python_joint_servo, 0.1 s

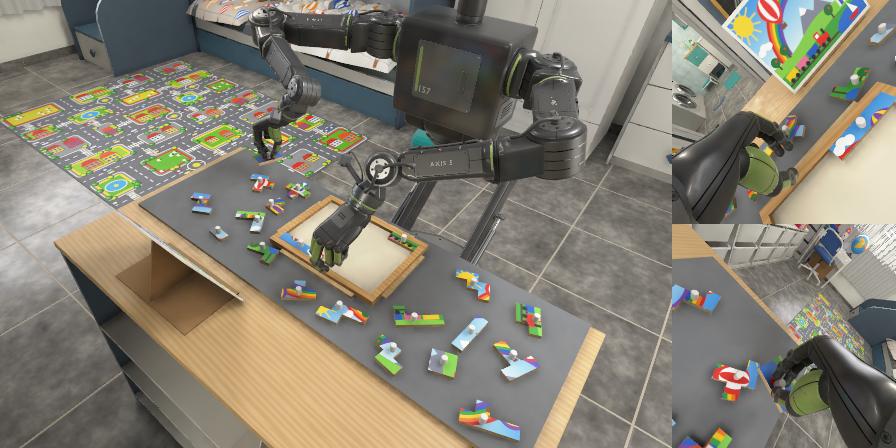R joints 92 62 -106 128 -120 109 -38, 379 -337 83, 0 0 -100, 21 -98 1, 6, tips 16 35 124, 24 56 125, 6 55 125, -10 40 63, -21 39 57. L joints 93 24 -107 89 58 -52 64, 576 44 71, 1 0 -100, -96 28 -1, 23, tips 15 -28 124, 24 -66 125, 6 -66 125, -10 -40 66, -21 -40 59. Torso joints 301. Base. Camera 1093 454 732, -60 -47 -65, -63 78 3
right.servo_j([1.612, 1.083, -1.848, 2.225, -2.095, 1.895, -0.657])
right.gripper.move(0.006)
right.move_thumb(0.016, 0.035, 0.124)
right.move_index(0.024, 0.056, 0.125)
right.move_middle(0.006, 0.055, 0.125)
right.move_ring(-0.010, 0.040, 0.063)
right.move_little(-0.021, 0.039, 0.057)
left.servo_j([1.618, 0.426, -1.872, 1.561, 1.010, -0.914, 1.118])
left.gripper.move(0.023)
left.move_thumb(0.015, -0.028, 0.124)
left.move_index(0.024, -0.066, 0.125)
left.move_middle(0.006, -0.066, 0.125)
left.move_ring(-0.010, -0.040, 0.066)
left.move_little(-0.021, -0.040, 0.059)
torso.move(0.301)
base.move(0.000, 0.000, 0.000)

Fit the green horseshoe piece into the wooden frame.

right.servo_j([1.627, 1.028, -1.897, 2.348, -2.225, 1.801, -0.829])
right.gripper.move(0.003)
right.move_thumb(0.015, 0.036, 0.123)
right.move_index(0.024, 0.055, 0.125)
right.move_middle(0.006, 0.054, 0.125)
right.move_ring(-0.010, 0.040, 0.064)
right.move_little(-0.021, 0.039, 0.058)
left.servo_j([1.581, 0.277, -1.858, 1.284, 1.061, -0.913, 1.086])
left.move_index(0.023, -0.066, 0.126)
torso.move(0.303)
